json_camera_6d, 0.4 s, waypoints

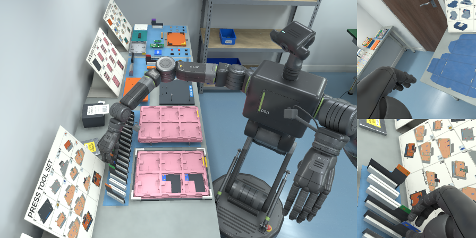R -298 178 1274, -3 73 68, -51 57 -64, 12, tips 15 34 124, 24 60 125, 6 60 126, -10 40 66, -22 39 60. L 293 192 709, -4 74 67, 53 -56 64, 96, tips 15 12 123, 21 -106 124, 4 -106 125, -13 -107 122, -28 -104 102. Base. Camera 1095, 4 -74 -67
{"right": {"position": [-0.298, 0.178, 1.274], "rotation": [0.857, 0.369, -0.360, -0.515, 0.569, -0.641], "gripper": 0.012, "thumb": [0.015, 0.034, 0.124], "index": [0.024, 0.060, 0.125], "middle": [0.006, 0.060, 0.126], "ring": [-0.010, 0.040, 0.066], "little": [-0.022, 0.039, 0.060]}, "left": {"position": [0.293, 0.192, 0.709], "rotation": [-0.848, -0.379, 0.371, 0.529, -0.559, 0.639], "gripper": 0.096, "thumb": [0.015, 0.012, 0.123], "index": [0.021, -0.106, 0.124], "middle": [0.004, -0.106, 0.125], "ring": [-0.013, -0.107, 0.122], "little": [-0.028, -0.104, 0.102]}, "base": [0.000, 0.000, 0.000]}

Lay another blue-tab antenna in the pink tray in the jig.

{"right": {"position": [-0.298, 0.186, 1.280], "rotation": [0.857, 0.368, -0.361, -0.515, 0.563, -0.646], "gripper": 0.012, "thumb": [0.015, 0.034, 0.124], "index": [0.024, 0.061, 0.125], "middle": [0.006, 0.060, 0.126], "ring": [-0.010, 0.040, 0.065], "little": [-0.021, 0.039, 0.060]}, "left": {"position": [0.293, 0.191, 0.709], "rotation": [-0.848, -0.379, 0.370, 0.529, -0.559, 0.639], "gripper": 0.096, "thumb": [0.015, 0.012, 0.123], "index": [0.021, -0.106, 0.124], "middle": [0.004, -0.106, 0.125], "ring": [-0.013, -0.107, 0.122], "little": [-0.028, -0.104, 0.102]}, "base": [0.000, 0.000, 0.000]}
